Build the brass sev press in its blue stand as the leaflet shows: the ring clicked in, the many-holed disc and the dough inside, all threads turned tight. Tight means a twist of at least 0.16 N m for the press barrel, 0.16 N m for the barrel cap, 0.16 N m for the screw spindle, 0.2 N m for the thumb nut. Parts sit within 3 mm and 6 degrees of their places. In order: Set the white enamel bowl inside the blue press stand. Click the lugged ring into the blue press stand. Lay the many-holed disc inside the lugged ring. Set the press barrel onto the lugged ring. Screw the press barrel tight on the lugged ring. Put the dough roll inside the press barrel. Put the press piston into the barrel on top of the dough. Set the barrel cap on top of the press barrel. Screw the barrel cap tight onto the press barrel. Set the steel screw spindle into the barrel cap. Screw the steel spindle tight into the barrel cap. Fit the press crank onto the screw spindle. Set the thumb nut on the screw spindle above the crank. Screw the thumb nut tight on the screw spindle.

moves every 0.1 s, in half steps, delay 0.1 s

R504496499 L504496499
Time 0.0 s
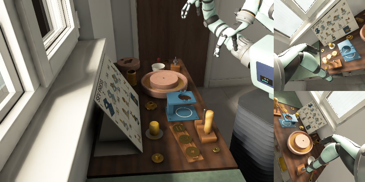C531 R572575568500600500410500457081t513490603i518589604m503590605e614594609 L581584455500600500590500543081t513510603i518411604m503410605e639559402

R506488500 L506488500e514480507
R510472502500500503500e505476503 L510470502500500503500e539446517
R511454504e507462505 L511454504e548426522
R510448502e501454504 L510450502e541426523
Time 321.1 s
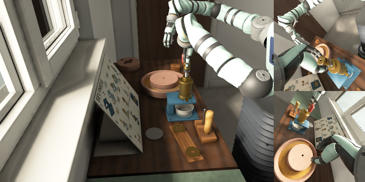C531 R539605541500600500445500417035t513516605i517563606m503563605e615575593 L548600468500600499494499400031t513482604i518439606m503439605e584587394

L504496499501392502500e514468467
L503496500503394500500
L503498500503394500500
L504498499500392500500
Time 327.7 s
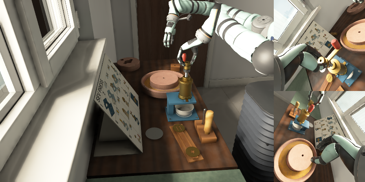C531 R539605541500600500445500417035t513516605i517563606m503563605e615575593 L548600469500600500597500475018t515476604i517444605m503447605e588565392

L502498499502608499500t498486496i500509498m501504499
L500498497502608499500t497489497i500507498m500504499
L502498496502610499500t497491498i500506499m500503499
L502498499502610499500t497492498i500505499
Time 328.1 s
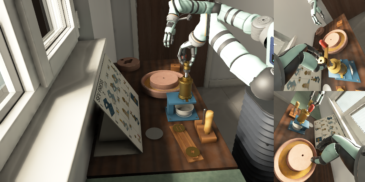C531 R539605541500600500445500417035t513516605i517563606m503563605e615575593 L548600468500600498548499413020t514477604i518443605m503446605e587581386

L502498499502608499500t498493498
L502498499502606499500
L502498499502604499500i499506498
L503498497502592499500t498495499i499505499
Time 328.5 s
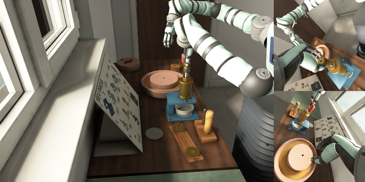C531 R539605541500600500445500417035t513516605i517563606m503563605e615575593 L548600468500600499470499405020t513477604i518443605m503445605e584585396

L503498497500556500500t499498500i500502500m500501500
Lt500501500i501499500m500499500
L503496497500504500500t500501500i501499500m500498500
Lt500502500i500498500m500498500
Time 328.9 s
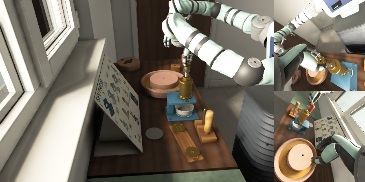C531 R539605541500600500445500417035t513516605i517563606m503563605e615575593 L548600468500600500440500420023t513478605i519442605m503444606e582582406

Lt500502500i500498500m500498500
Lt500504500i500496500m500496500
Li500497500
Li499499500m500497500
